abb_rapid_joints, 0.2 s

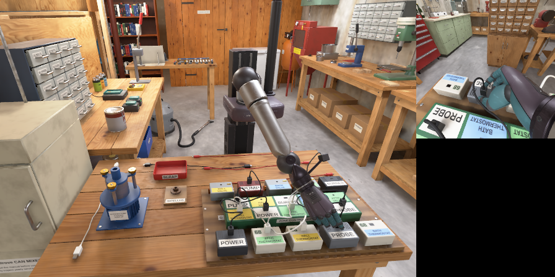R joints 22 75 33 66 70 9 -71, 779 71 74, 16 59 -79, 98 -15 8, 14, tips 15 27 124, 15 68 126, 7 43 71, -10 40 62, -22 40 56. Torso joints 774. Base. Camera 1284 -422 670, -88 14 -45, 16 99 -1
MoveAbsJ [22.3,74.7,33.0,66.1,70.1,8.7,-70.9], vmax, fine, tool0;
g_MoveTo 14.1;
Set_thumb [15.3,26.5,124.3];
Set_index [15.4,68.0,125.5];
Set_middle [6.8,43.2,70.8];
Set_ring [-10.1,40.3,62.3];
Set_little [-22.1,40.0,55.9];
Set_torso [773.9];
Set_base [0.0,0.0,0.0];

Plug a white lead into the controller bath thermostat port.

MoveAbsJ [22.3,74.2,32.7,66.4,70.1,9.0,-70.5], vmax, fine, tool0;
g_MoveTo 14.0;
Set_thumb [15.1,26.8,124.5];
Set_index [15.3,67.5,125.6];
Set_middle [6.3,43.4,72.4];
Set_ring [-9.9,40.2,65.4];
Set_little [-21.3,38.7,58.3];
Set_base [0.1,-0.1,0.0];
